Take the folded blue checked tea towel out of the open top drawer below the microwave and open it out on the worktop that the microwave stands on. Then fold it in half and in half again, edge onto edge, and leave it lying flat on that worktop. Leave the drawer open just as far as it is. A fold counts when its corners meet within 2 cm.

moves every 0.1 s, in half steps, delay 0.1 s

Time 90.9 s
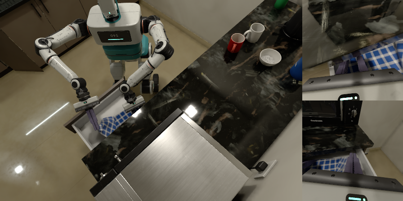C563 R403744331530553421407499464002e331691436 L463780349533573440412500452029e499697423

L500492500
L500492500500500500494
L500500500
L500508500
L500510500
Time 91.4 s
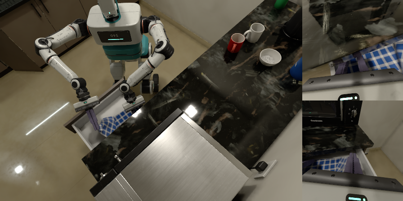C563 R403744331530553421407499464002e331691436 L463779349533573440412500452026e499697423

L500506500
hold
hold
L500500500502502498490
L500500500502502498490
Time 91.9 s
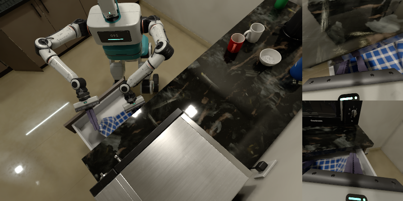C563 R403744331530553421407499464002e331691436 L463780349533573440412501453026e499697423

L500500500500500500490
hold
L500500500500498502492
L500500500500498502492
hold
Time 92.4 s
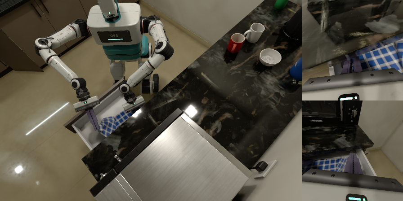C563 R403744331530553421407499464002e331691436 L463780348533573440412500452006e499697423

L500502500500500500495
hold
hold
hold
L490482508
L481464517
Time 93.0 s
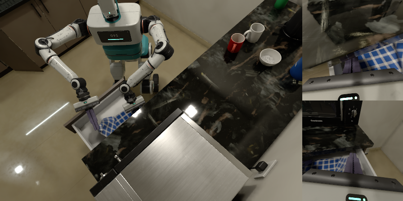C563 R403744331530553421407499464002e331691436 L462779349532573440412500452002e499696423

L473454523
L467454527e482468507
L461458530
L456460534
L454462536
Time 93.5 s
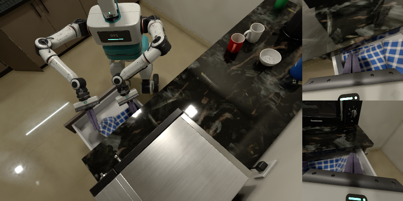C563 R403744331530553421407499464002e331690436 L453767357532573440412500452002e495689425

L459464532
L475478519
L494494506
hold
hold
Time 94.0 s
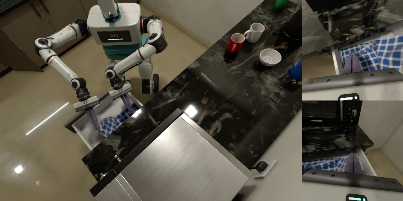C563 R403744331530553421407499464002e331690436 L447762362533573440412500452002e491686426

hold
L500500500
R500496500 L500496500
R500488500e500488500 L500488500e498486502
R500478500e500476500 L500478500e498474502
R500468500e500466500 L500468500e498466500
R500458500e500460500 L500458500e500460500
R500450500e500454502 L500450500e500454502
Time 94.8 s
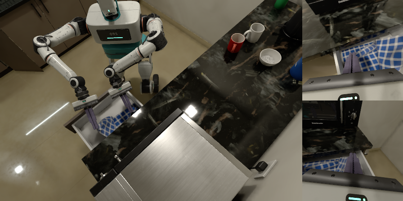C563 R403738331530553421407499464002e331683436 L447756362533573440412500452002e491678426

R500448500e500454502 L500448500e502454502
R500456500e500458500 L500456500e500458500
R500462500e500460500 L500462500e500460500
R500462500e500460500 L500462500e500462500
R500462500e500462500 L500462500e500462500
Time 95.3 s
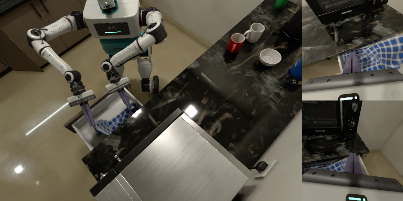C563 R403726331530553421407499465002e331673436 L447744362533573440412500452002e491669426

R500460500e500462500 L500460500e500462500
R500464500e500462500 L500462500e500462500
R500462500e500460500 L500462500e500462500
R500462500e500462500 L500464500e498462500
R500462500e500462500 L500462500e500462500
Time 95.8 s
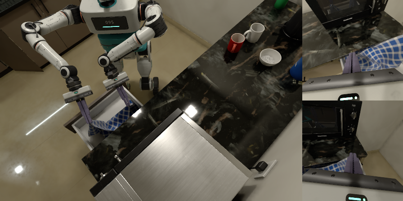C563 R403714331530553421407499464002e331660436 L447732362533573440412500452002e491656426

R500462500e500462500 L500460500e500462500
R500462500e500462500 L500462500e500462500
R500464500e500464500 L500464500e498464500
R500466500e500466500 L500468500e498466498
R500464500e500464500 L500466500e500464498
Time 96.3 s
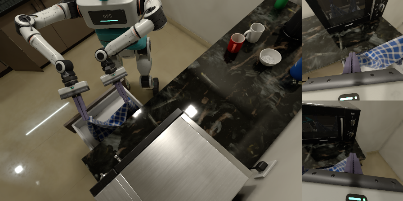C563 R403704331530553421407499464002e331650436 L447721362533573440412500452002e491645426

R500462500e500462500 L500462500e500462500
R500466500e500464500 L500464500e500462500
R500474500e500468498 L500474500e498466498
R500486500e500480498 L500486500e498480496
hold
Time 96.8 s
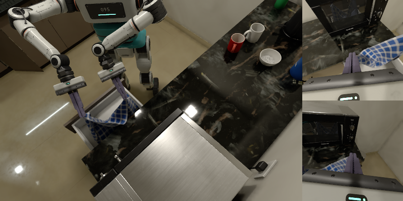C563 R403696331530553421407499464002e331642436 L447713362532573440412500452002e491637426

hold
L500498500
hold
hold
R502494502 L502492504
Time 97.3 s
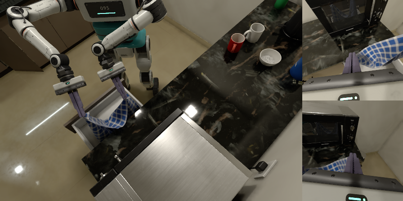C563 R403695331530553421407499464002e331641436 L447713362533573440412500452002e491636426

R513476517500492498500 L515460519
R527458533500482498500 L530424535500498500500
R534450544500480500500 L540410546502496500500
R536452544500480500500 L544414546502496500500
R536456544502484500500e495470520 L556426545502496500500
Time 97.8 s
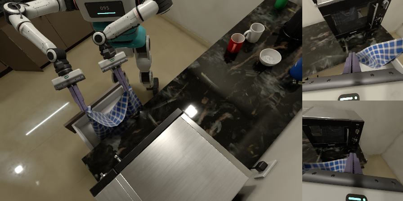C563 R409686338540553425412500453002e328636440 L454697370533574441413499451002e502627433

R536458544500486500500e497472518 L570436545
R538458546500484500500 L580442546
R536462546500482500500 L582448544498502498500e581486560
R536464544500482500500 L584452542498504496500e583494566
R536464544498484498500 L586456542498504496500e585508568
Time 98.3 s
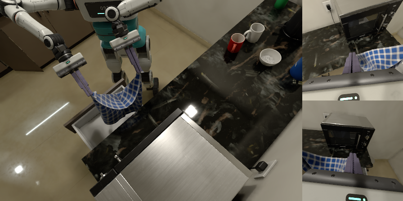C563 R419675351551553432420500440002e327631444 L474680382533573440412499452002e525622450

R536464544498486498500 L588458542498504498500e585522570
R536464544500486498500 L590460542498502498500e581532570
R534466544500486500500 L590460542498502498500e575540571
R534468544500486500500 L588460540498504498500e569550571
R536466544500486500500 L588460540498504498500e561558569
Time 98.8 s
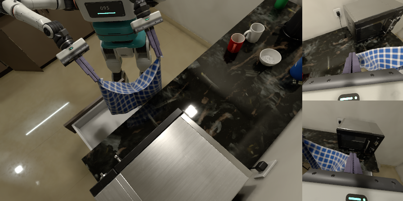C563 R428666362559552438428500431002e326629446 L496669393531571437411499455002e543629466

R536466544498486498500 L590460542496502498500e553566564
R534468544498486498500 L590462542496502496500e542574548
R534466544500486500500 L588460540498502496500e534576536
R534466544500486500500 L590460540498502498500e526572535
R534466544500486498500 L590460540498502498500e519562531
